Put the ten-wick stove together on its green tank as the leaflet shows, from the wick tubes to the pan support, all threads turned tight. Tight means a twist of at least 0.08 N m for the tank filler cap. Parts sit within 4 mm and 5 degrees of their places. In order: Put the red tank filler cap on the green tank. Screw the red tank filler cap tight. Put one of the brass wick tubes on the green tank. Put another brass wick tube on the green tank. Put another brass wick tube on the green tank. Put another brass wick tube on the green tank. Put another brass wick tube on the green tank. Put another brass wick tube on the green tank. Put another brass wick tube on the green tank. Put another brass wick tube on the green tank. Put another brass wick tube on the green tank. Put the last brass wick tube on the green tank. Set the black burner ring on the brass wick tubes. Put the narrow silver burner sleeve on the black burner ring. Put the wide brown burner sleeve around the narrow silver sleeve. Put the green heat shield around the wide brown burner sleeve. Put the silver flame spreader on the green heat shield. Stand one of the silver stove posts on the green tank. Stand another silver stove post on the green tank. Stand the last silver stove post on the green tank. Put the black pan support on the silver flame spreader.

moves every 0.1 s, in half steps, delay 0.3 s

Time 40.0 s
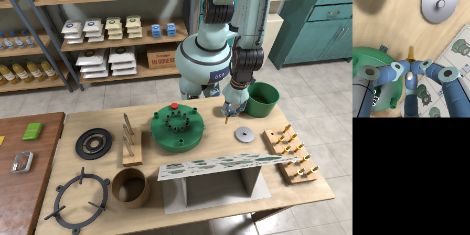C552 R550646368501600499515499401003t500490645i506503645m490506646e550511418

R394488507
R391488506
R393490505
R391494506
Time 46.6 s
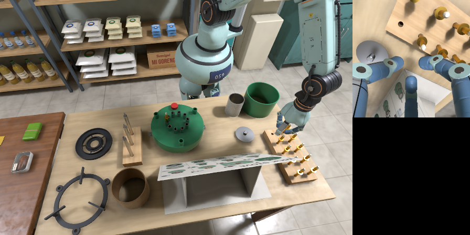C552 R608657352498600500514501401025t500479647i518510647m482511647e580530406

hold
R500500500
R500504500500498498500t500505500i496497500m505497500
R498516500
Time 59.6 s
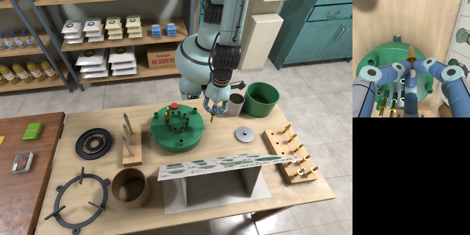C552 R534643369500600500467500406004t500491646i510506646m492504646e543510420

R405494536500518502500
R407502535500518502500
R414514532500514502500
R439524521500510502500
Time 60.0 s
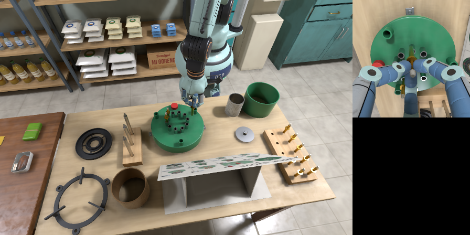C552 R513641378500600500455500411004t500491646i510506646m492504646e534508425

R467528510500506502500
R486520503
hold
hold
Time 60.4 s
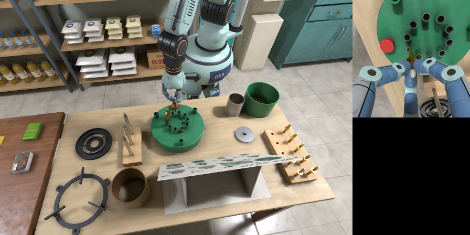C552 R495643384500600500445500416004t500491646i510506646m492504646e525509425

hold
R500502500
R498504502496500499500i480489486m521492487
R497506505495500497500
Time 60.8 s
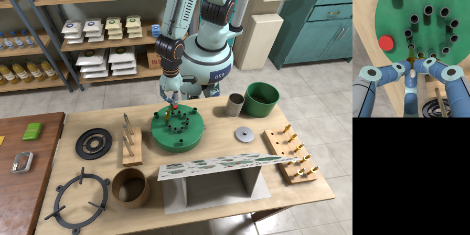C552 R493646385500600500445500417004t500491646i510506646m492504646e523511423

R499508504
R500510500
R500510500
R500510500
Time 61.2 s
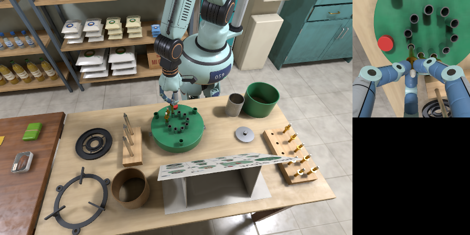C552 R493647385501600498445499417004t500491646i510506646m492504646e522511424

R500510500
R500510500
R502510500
R502510500
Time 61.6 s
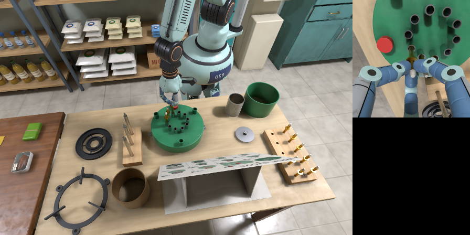C552 R493649385501600498445499417004t500491646i510506646m492504646e521512422

R500510500
R500510500
R500510500
R500510500
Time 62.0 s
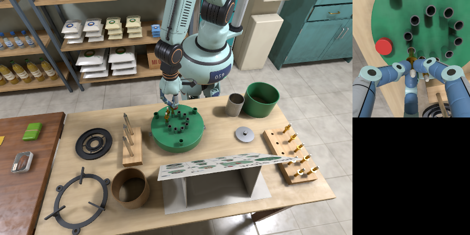C552 R493651385501600498445499417004t500491646i510506646m492504646e521513421

R500510500
hold
R500502500
hold
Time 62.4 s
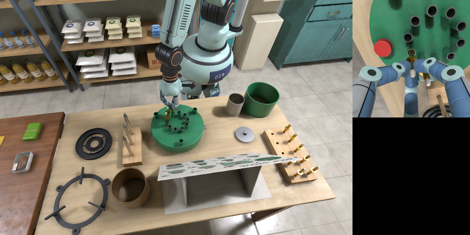C552 R493654385501600498445499417004t500491646i510506646m492505646e520514419

hold
R500500500500502500500t500507497i489494494m511496494
Rt500501500i499500500m501500500
Rt500498500i502501500m498501500
R500496500t500496500i503502500m497502500
R500474500500498500500t500490499i508504499m491505499
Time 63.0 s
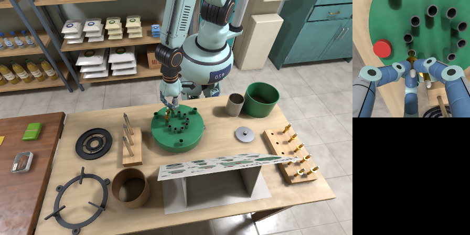C552 R493654385501600498444499417004t500491646i511506646m492505646e519515419

R502448502t500490500i508505500m491505500
R512442500500498500500t500494500i504502500m494504500
R528454497500494500500
R557470490500486500500
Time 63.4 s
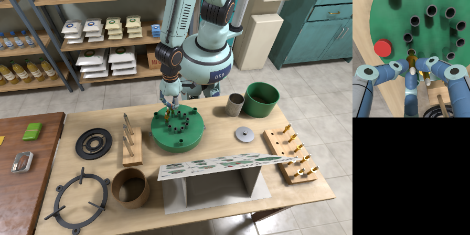C552 R493652385501600498444499417014t500486646i514508646m488507646e520514420

R581486487502482500500
R597500486502480500500
R601510486500478500500
R605512485500476498500
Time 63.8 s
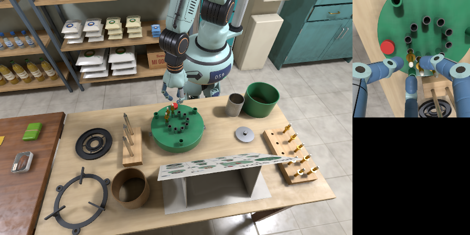C552 R500642384501600497449498414026t500480646i519510646m482511646e528507427

R603512483500476498500
R603512483500478498500
R605514485502478498500
R603512485500476498500
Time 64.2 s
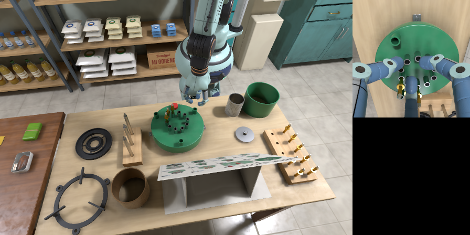C552 R522643381500600498464499407026t500480646i519510646m482511646e538507426

R605512485500476498500
R605512485500478500500
R603514483500478500500
R603514483500476498500
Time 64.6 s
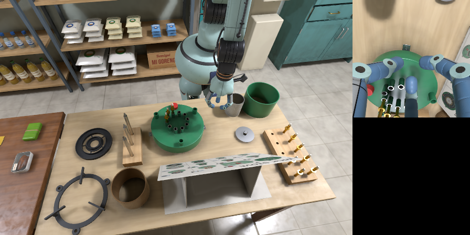C552 R544646378501600499481499402026t500480646i519510646m482511646e548508423

R605514483502476498500
R605512483502476498500
R607512483500476498500
R603512485500478498500
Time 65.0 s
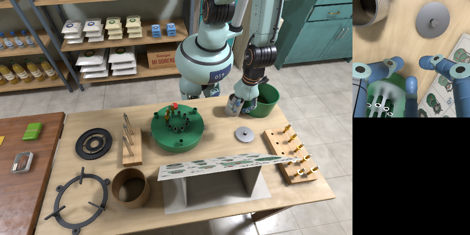C552 R567648374500600499498499400026t500480646i519510646m482511646e559511420

R603514485500478498500
R605514483500478500500
R603514483500478500500
R601520486500478498500
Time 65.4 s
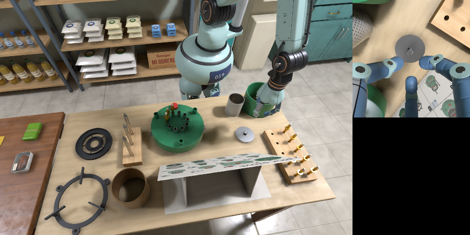C552 R590651371500600500516500401026t500480646i519510646m482511646e571516417

R595526487500478498500
R571528489500484498500
R545530492500490498500
R520518496
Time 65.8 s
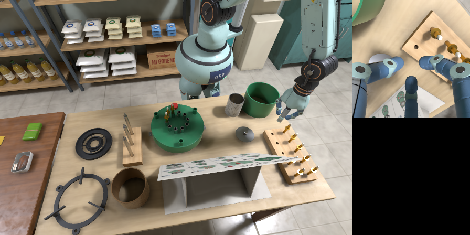C552 R613655367499600500532500405026t500480646i519510646m482511646e583524414

R506506499500498498500
hold
hold
R500516500t500504500i496498500m503498500
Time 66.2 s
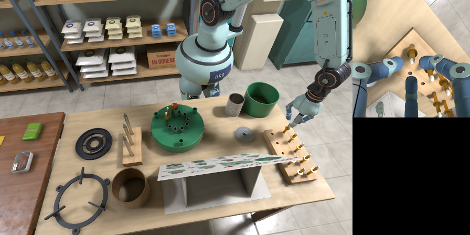C552 R624660366500600500540500408026t500480646i519510646m482511646e590531411

R500532500
R500536500t500504500m504498500
R500528500t500504500i496498500m504498500
R498518500t500504500i496498500m504498500
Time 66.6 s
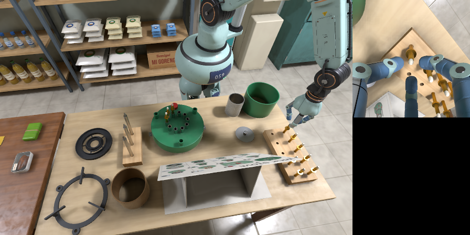C552 R624661366500600500540500409024t500481646i518510646m482510646e590532411

Rt500504500i496498500m504497500
R500500500t500504500i496498500m504497500
Rt500504500i496498500m504497500
Rt500504500i496498500m504497500
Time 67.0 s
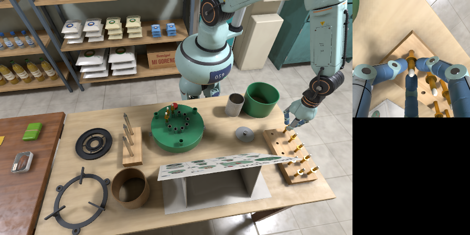C552 R624668366500600500540500409013t500486646i513507646m487508646e592536409

R500494500t500503498i495497497m505497497
R500472500t500508495i488493492m512493492
R498446500t500514491i481489486m519489486
R486440501500502502500t500515491m519489486
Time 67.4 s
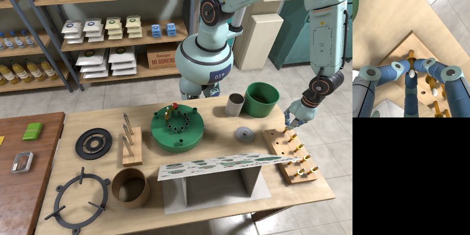C552 R624668366500600500540500409007t500489647i510506647m490506647e592536409

R467444500500506502500t500514492
R439458499500510500500
R413470502500514500500m518490487
R398480500500516500500
